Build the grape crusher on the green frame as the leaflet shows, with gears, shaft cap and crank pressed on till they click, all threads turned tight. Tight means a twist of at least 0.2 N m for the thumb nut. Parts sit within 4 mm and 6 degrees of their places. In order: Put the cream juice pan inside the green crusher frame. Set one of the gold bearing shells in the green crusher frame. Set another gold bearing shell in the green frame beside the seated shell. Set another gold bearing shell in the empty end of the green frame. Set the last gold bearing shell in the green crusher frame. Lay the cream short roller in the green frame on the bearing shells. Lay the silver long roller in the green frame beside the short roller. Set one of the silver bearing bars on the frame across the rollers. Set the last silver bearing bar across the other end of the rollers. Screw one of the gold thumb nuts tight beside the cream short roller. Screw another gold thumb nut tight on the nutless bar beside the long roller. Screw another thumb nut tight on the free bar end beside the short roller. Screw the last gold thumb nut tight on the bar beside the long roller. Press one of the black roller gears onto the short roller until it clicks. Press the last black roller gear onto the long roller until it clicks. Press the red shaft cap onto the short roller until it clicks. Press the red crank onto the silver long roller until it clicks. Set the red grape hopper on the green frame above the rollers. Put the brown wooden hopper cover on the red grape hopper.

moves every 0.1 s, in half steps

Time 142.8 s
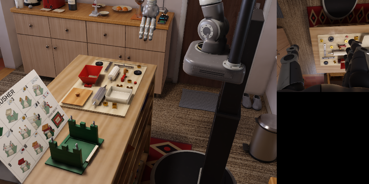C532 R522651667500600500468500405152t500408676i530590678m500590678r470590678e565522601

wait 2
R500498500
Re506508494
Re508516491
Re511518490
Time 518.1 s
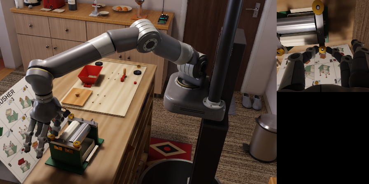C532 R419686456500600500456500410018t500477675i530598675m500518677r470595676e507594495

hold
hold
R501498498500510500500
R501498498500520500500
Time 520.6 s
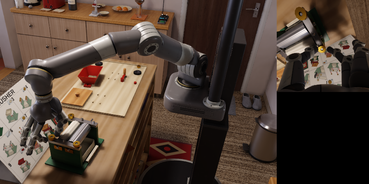C532 R418686456500600500426500433030t500472675i530604672m500525678r470603672e508596492

Rt500493501i500520487r500516490
Ri500514489r500515489
Rt500494501i500509493r500512490
R501502503t500494501r500510493
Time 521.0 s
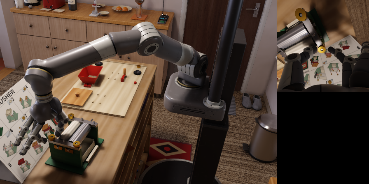C532 R418685455500600500426500433036t500469675i530622659m500528678r470621660e508596492

R501500503i500503497
R501496503i500501499
R502492501t500496501
R500486500t500500501
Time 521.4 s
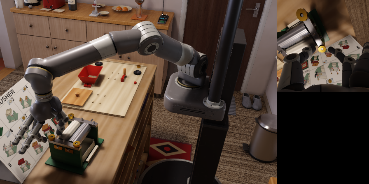C532 R419684456500600500426500433040t500464676i530624657m500528678r470624657e508595492

R500482500t500505500
R499488502
hold
hold
hold
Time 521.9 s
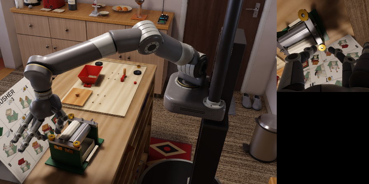C532 R418682456500600500426500433036t500469676i530624657m500528678r470624657e508595492

R509484519500502500500t500501500
R519470542500504500500
R531470569500504500500
R539484591500506500500
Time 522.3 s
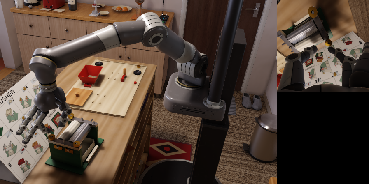C532 R422678465500600500424500435035t500469676i530624657m500528678r470624657e513586496

R541492599500508500500
R543496600500508500500e540446535
R543498600501510498500
R543500600501510498500
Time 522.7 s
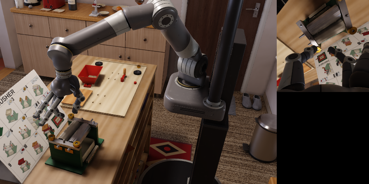C532 R430677484499600499421499439035t500469676i530624657m500528678r470624657e522573505

R543500600501510498500
R543500600501510498500
R543502600503510499500e530470536
R542504597503510499500e529474533
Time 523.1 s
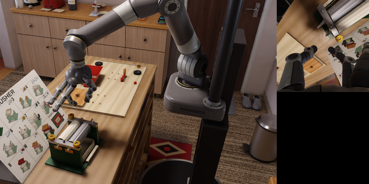C532 R441677510499600499416499446035t500469676i530624657m500528678r470624657e529564515

R543504595501512498500e524476538
R543504600501512498500e522476538
R542504602501512498500
R541506599501512498500
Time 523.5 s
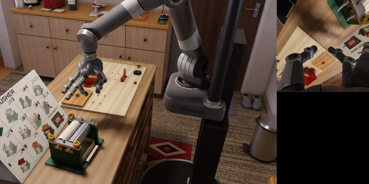C532 R450678532500600499411499454035t500469676i530624657m500528678r470624657e535558525

R542506597501512498500
R543506600503512499500
R543508600502512501500
R541508599500512500500
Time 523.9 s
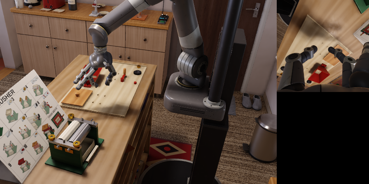C532 R458680551500600500408500461035t500469676i530624657m500528678r470624657e539555534

R541508599501512498500e506496522
R542510597501512498500e500498519
R542510597501512498500e498498522
R543510600503512499500e494500522
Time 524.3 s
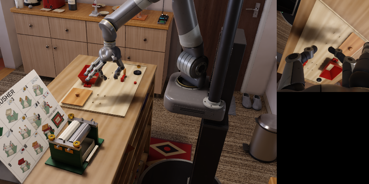C532 R467682573500600499405500470035t500469676i530624657m500528678r470624657e539554539

R543510600502512501500e488502521
R542510597500512500500
R542512597501514498500
R541514599501512498500
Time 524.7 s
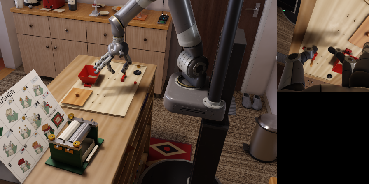C532 R476684596500600499402500480035t500469676i530624657m500528678r470624657e535555545

R541514599502512501500
R542514597502512501500
R542514597501510498500e460520537
R541516599501510498500e457524542
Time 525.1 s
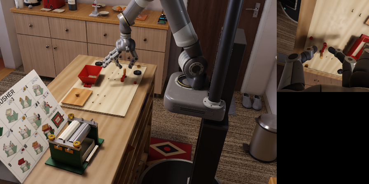C532 R487688621500600499401500489035t500469676i530624657m500528678r470624657e526559553

R542518597502510501500e462526549
R544518598502510501500
R542520597502510501500
R541524596503510499500
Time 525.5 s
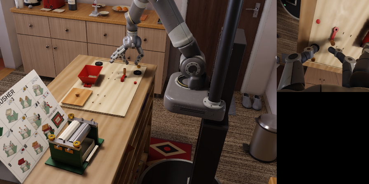C532 R496692643500600499400500497035t500469676i530624657m500528678r470624657e518566566

R542526594503510499500
R542528594502510501500
R539536591502508501500e480546574
R536542584502506501500e482550570
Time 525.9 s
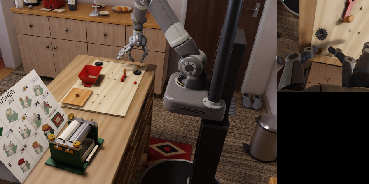C532 R503698661500600499400500504035t500469676i530624657m500528678r470624657e513575582

R525542559502506501500
R515536534
R506520513
R501506503
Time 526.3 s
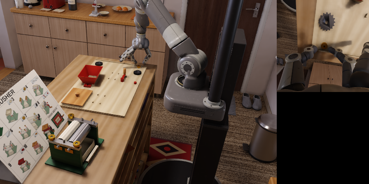C532 R508706673500600500400500507035t500469676i530624657m500528678r470624657e511582592

hold
hold
R496514500
R490528501
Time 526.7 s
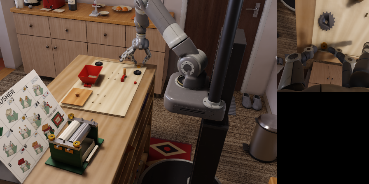C532 R508708673500600500400500507035t500469676i530624657m500528678r470624657e511582592

R493532500
R497528501
R500516500
R500504500
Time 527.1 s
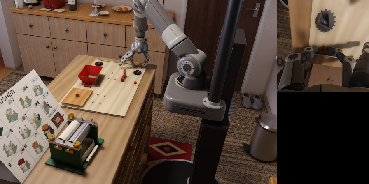C532 R507713674500600500400500507035t500470676i530624657m500528678r470624657e509585594

Rr500501500
hold
Rt500504500m500496500
Rt500505500
